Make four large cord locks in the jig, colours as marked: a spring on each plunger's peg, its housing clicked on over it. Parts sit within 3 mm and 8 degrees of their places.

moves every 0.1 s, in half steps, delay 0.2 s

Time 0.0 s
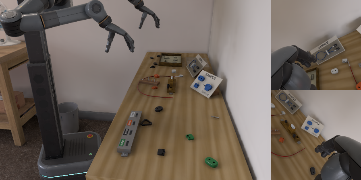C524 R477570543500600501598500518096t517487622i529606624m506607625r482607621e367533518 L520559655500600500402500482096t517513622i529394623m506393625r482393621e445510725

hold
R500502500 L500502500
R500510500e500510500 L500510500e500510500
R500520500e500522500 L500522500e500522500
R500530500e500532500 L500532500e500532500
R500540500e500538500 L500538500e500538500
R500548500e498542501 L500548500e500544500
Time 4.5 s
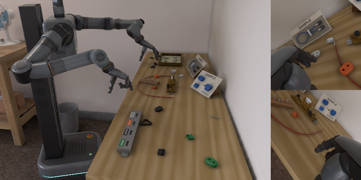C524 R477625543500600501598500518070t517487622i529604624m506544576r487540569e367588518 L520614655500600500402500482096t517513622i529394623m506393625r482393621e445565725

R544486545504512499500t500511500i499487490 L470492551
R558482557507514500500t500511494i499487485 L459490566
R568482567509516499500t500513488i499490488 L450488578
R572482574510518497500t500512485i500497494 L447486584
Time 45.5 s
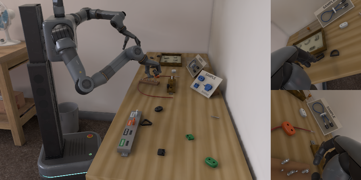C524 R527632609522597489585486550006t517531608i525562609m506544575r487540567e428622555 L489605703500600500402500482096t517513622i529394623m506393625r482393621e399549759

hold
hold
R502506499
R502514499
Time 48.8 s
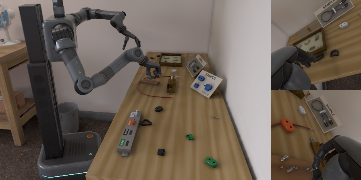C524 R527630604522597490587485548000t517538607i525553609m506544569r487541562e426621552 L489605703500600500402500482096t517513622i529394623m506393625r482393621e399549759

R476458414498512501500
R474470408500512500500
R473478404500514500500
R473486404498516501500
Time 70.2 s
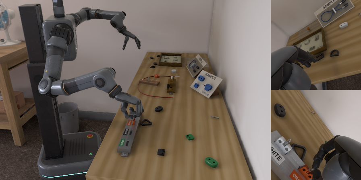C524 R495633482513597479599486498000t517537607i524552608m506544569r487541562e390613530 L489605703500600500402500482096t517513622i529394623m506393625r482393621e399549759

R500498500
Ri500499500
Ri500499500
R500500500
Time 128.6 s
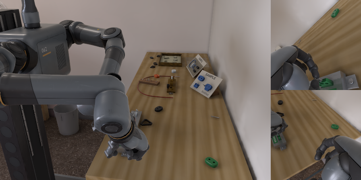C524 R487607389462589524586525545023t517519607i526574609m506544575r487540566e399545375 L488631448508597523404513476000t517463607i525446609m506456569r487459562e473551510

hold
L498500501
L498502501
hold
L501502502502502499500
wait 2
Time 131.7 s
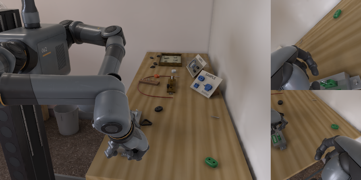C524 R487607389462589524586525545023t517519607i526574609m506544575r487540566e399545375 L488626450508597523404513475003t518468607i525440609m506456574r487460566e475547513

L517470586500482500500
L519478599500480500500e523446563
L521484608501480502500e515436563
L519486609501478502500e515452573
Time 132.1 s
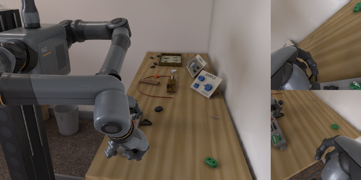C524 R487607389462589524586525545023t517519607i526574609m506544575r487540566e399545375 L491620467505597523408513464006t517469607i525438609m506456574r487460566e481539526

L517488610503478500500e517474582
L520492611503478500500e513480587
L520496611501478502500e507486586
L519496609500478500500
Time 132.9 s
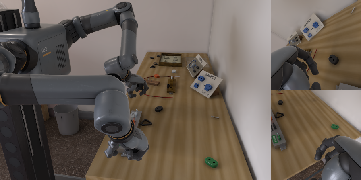C524 R487607389462589524586525545023t517519607i526574609m506544575r487540566e399545375 L500616515498597524424513437006t517469607i525438609m506456574r487460566e483528563

L518498608502478499500
L519500609502478499500
L519500609500480500500
L520502606500480500500
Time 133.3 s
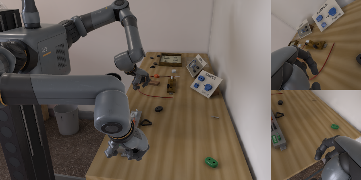C524 R487607389462589524586525545023t517519607i526574609m506544575r487540566e399545375 L504616539494597523435513425006t517469607i525438609m506456574r487460566e477526582

L518504608503478500500
L518504608503478500500
L520508606500480500500
L518512608500480500500
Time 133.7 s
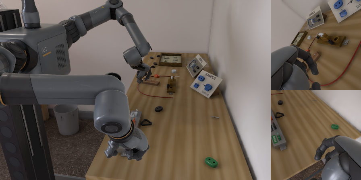C524 R487607389462589524586525545023t517519607i526574609m506544575r487540566e399545375 L508617563490597522447513416006t517469607i525438609m506456574r487460566e467526598

L518514608502480499500
L518520605502480499500
L520526604502480499500
L519532602500480500500
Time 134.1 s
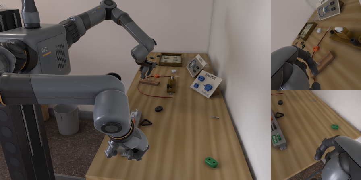C524 R487607389462589524586525545023t517519607i526574609m506544575r487540566e399545375 L512621586487597520461513409006t517469607i525438609m506456574r487460566e458529608

L516534594500482500500
L512534582502486499500
L510526562502490499500
L507518541502492499500
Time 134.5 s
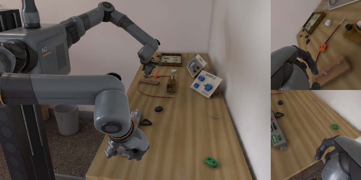C524 R487607389462589524586525545023t517519607i526574609m506544575r487540566e399545375 L515628607484597518474513404006t517469607i525438609m506456574r487460566e455532611

L504508519
L501502504
hold
hold
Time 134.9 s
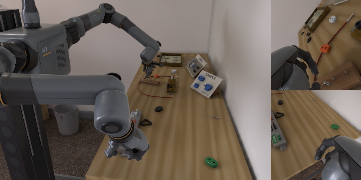C524 R487607389462589524586525545023t517519607i526574609m506544575r487540566e399545375 L516630612484597518477514404006t517469607i525438609m506456574r487460566e455533611

hold
L500506500
L503512500
L501520502498500501500
L501524502
L500520503
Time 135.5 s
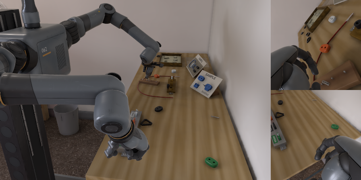C524 R487607389462589524586525545023t517519607i526574609m506544575r487540566e399545375 L517632612484597518477514404006t517469607i525438609m506456574r487460566e457534611

L498514501e508500494
L497510500
L500506500
hold
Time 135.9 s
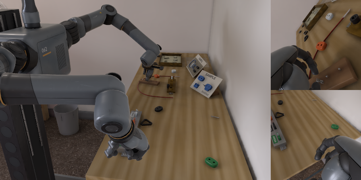C524 R487607389462589524586525545023t517519607i526574609m506544575r487540566e399545375 L517636613483597517477513404006t517469607i525438609m506456574r487460566e459535609

hold
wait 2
L499500498t500497500i500502500
Lt500494500i500505500
hold
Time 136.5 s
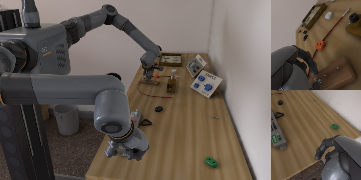C524 R487607389462589524586525545023t517519607i526574609m506544575r487540566e399545375 L517637613483597517477513404006t517469607i525438609m506456574r487460566e459535609

Li500505500
Li500505500
Lt500498500i500505500
Lt500502500i500501500
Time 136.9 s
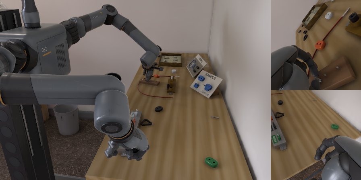C524 R487607389462589524586525545023t517519607i526574609m506544575r487540566e399545375 L517637613483597517477513404000t517464607i525444609m506456574r487460566e459535609

Lt500500499i500501499m500500499r500500499
Lm500500497r500500497
Lt501497499i500502499
Lm500500497r500500497
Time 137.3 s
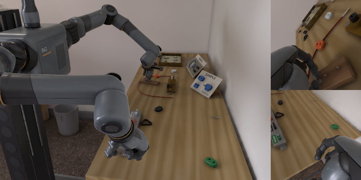C524 R487607389462589524586525545023t517519607i526574609m506544575r487540566e399545375 L517637613483597517477513404000t517465607i525446609m506456574r487460566e459535609

Lm500500497r500499498
Lt500498500r500499498
L500498500
L500490497
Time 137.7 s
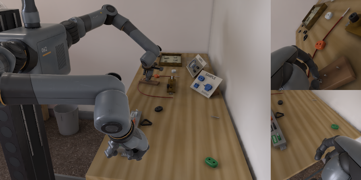C524 R487607389462589524586525545023t517519607i526574609m506544575r487540566e399545375 L517637613483597517477513404000t518464607i525446609m506456570r487459562e459535609

L500478493499502498500
L497466478499504498500
L491456460500504500500
L486450436500506500500
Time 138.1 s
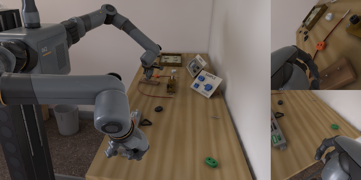C524 R487607389462589524586525545023t517519607i526574609m506544575r487540566e399545375 L517634611484597517476513404000t517464607i525446609m506456569r487459561e457533610

L484450416500508500500
L485456403501510502500
L484464398501510502500e526484474
L482472395500512500500e533484467
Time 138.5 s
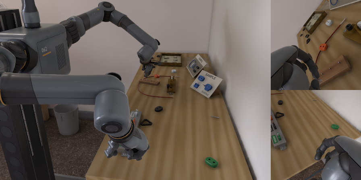C524 R487607389462589524586525545023t517519607i526574609m506544575r487540566e399545375 L514623596485597518471513405000t517464607i525446609m506456569r487459561e457530609

L480478394500512500500
L479484392500512500500
L479490392500510503500
L481494391500510503500
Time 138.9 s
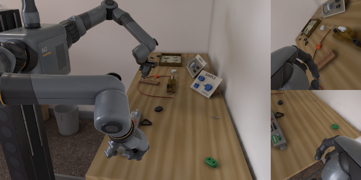C524 R487607389462589524586525545023t517519607i526574609m506544575r487540566e399545375 L509617573487597520463514408000t517464607i525446609m506456569r487459561e465528601

L481496391500512500500
L481498391500512500500e547500425
L481500391498512501500e544504417
L481500391498512501500e537496410
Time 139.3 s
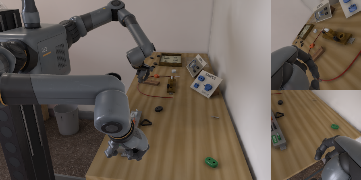C524 R487607389462589524586525545023t517519607i526574609m506544575r487540566e399545375 L505616549488597522455514412000t517464607i525446609m506456569r487459561e476528586

L479502392500512500500e531490402
L481500391499512498500e522488396
L479502392497512500500e512490393
L480506394498512501500e507504399
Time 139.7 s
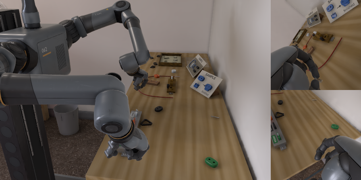C524 R487607389462589524586525545023t517519607i526574609m506544575r487540566e399545375 L501616525490597523447514417000t517464607i525446609m506456569r487459561e483527564

L480510394500512500500e500506397
L480516394500512500500e490504394
L482518392497512500500
L482524395497512500500
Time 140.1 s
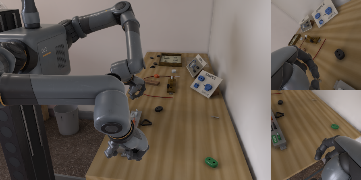C524 R487607389462589524586525545023t517519607i526574609m506544575r487540566e399545375 L496618501492597524440514422000t517464607i525446609m506456569r487459561e483527540

L482530400500510500500
L484534408500510500500
L485534417497510500500
L489526439497508500500
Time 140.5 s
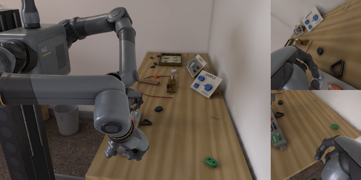C524 R487607389462589524586525545023t517519607i526574609m506544575r487540566e399545375 L492624478494597525433514427000t517464607i525446609m506456569r487459561e478536521

L493518463
L498510484499502498500
hold
hold
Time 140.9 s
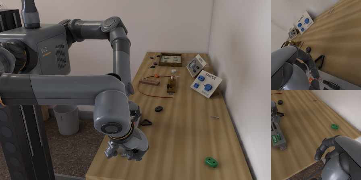C524 R487607389462589524586525545023t517519607i526574609m506544575r487540566e399545375 L490629466495597524430514430000t517464607i525446609m506456569r487459561e474541513

L500498500
hold
L500502500501500502500
L501506502
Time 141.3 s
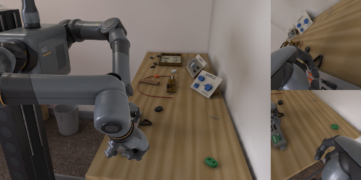C524 R487607389462589524586525545023t517519607i526574609m506544575r487540566e399545375 L490629466495597524430514430000t517464607i525446609m506456569r487459561e474541513

L501508502500500503500
L501506502
L501502502501500502500
hold
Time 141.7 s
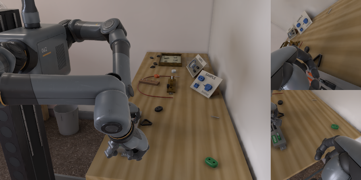C524 R487607389462589524586525545023t517519607i526574609m506544575r487540566e399545375 L490630466494597524430513430000t517464607i525446609m506456569r487459561e475542513

hold
hold
L498502501
hold
L498504501
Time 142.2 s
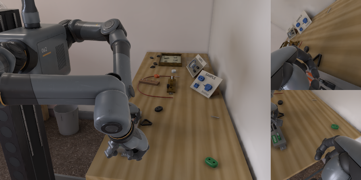C524 R487607389462589524586525545023t517519607i526574609m506544575r487540566e399545375 L490630466493597525430513430000t517464607i525446609m506456569r487459561e475543513

hold
L500502500
L500500500
hold
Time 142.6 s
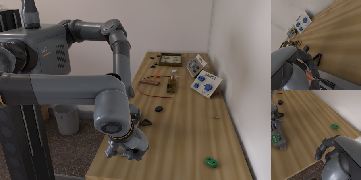C524 R487607389462589524586525545023t517519607i526574609m506544575r487540566e399545375 L490631467493597525430513430000t517464607i525446609m506456569r487459561e475543513

hold
hold
hold
hold
L500498500
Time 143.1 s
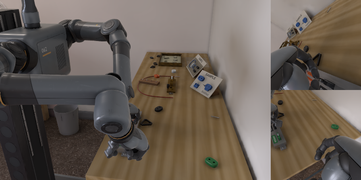C524 R487607389462589524586525545023t517519607i526574609m506544575r487540566e399545375 L490631467493597525430513430000t517464607i525446609m506456569r487459561e475543513

hold
L499498498
L500498497
hold
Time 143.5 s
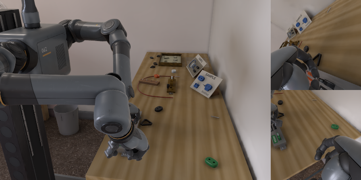C524 R487607389462589524586525545023t517519607i526574609m506544575r487540566e399545375 L490630466493597525430513430000t517464607i525446609m506456569r487459561e474543512

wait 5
L500502500
L500504500502500499500
Lt501498499
L498502501
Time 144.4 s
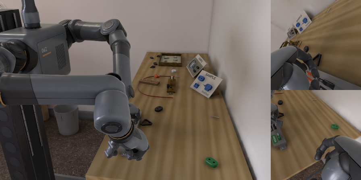C524 R487607389462589524586525545023t517519607i526574609m506544575r487540566e399545375 L490631466493597525430513430000t517464607i525446609m506456569r487459561e474543512

hold
L500502500
hold
hold
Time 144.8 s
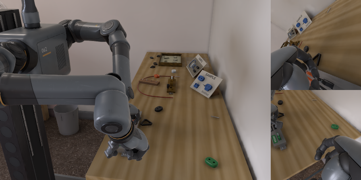C524 R487607389462589524586525545023t517519607i526574609m506544575r487540566e399545375 L490631466494597525430514430000t517463607i525446609m506456569r487459561e474544512

hold
hold
hold
L500502500499502498500
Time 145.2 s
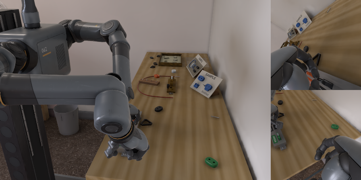C524 R487607389462589524586525545023t517519607i526574609m506544575r487540566e399545375 L490631466494597525430514430000t517463607i525446609m506456569r487459561e474544512

L500504500
L498504501
hold
L500502500
hold
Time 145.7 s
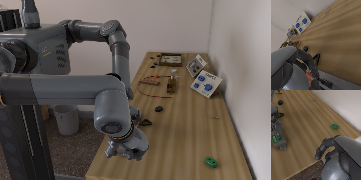C524 R487607389462589524586525545023t517519607i526574609m506544575r487540566e399545375 L490632466495597525429514431000t517463607i525446609m506456569r487459561e474544512

hold
hold
Rt500500501i500501502
Rt500495508i501508510
Rt499485514i501519515
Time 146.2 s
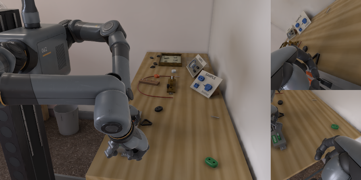C524 R487607389462589524586525545024t517519608i526574609m506544575r487540566e399545375 L490632466495597525429514431000t517463607i525446609m506456569r487459561e474544512

Rt500474513i502525512
Rt500475507i501519505
Ri501510500
Rt500493499i500505499
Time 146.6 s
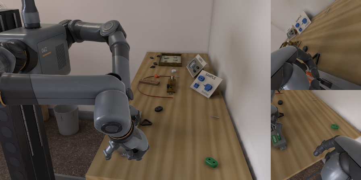C524 R487607389462589524586525545061t517494623i529601625m506544575r487540566e399545375 L490632466495597525429514431000t517463607i525446609m506456569r487459561e474544512

hold
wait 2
Rt500505501i499495501 Lt500499500i500501500
Rt500510501i499489501 Lt500499500i500501500
Rt500510501i499489501 Lt500501500i500499500
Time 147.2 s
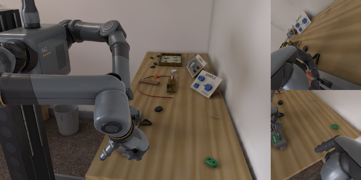C524 R487607389462589524586525545069t517489622i529604624m506544575r487540566e399545375 L490632466495597525429514431000t517463607i525446609m506456569r487459561e474544512

Rt500512500i499488500 Lt500502500i500498500
Rt500507500i500496500 Lt500503500i500497500
Rt500513501i499488501m500500499r500500499 Lt500503500i500497500
Rt500504500i500498500m500500501r500500501 Li500496500m500500502r500500502
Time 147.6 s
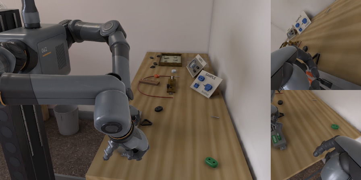C524 R487607389462589524586525545047t517503623i527590625m506544575r487540566e399545375 L490632466495597525429514431000t517465608i525444609m506456569r487459561e474544512

Rt500503500i500496500 Lm500500504r500501503
Rt500508499i499493499m500500499r500501500 Lm500500504r500501504
Rt501524497i498478497m500500497r500500497 Lm500500503
Rt500503500i500497500m500500499r500500499 Lm500500502r500500502
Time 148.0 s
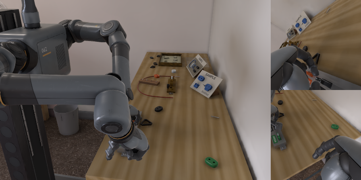C524 R487607389462589524586525545037t517510624i527584625m506544575r487540567e399545375 L490632466495597525429514431003t517467607i525440609m506456573r487460564e474544512

Rt500491500i501508500m500500501r500499501
Ri501513501m500500502r500500502 Lr500500501
Rt500492500
hold
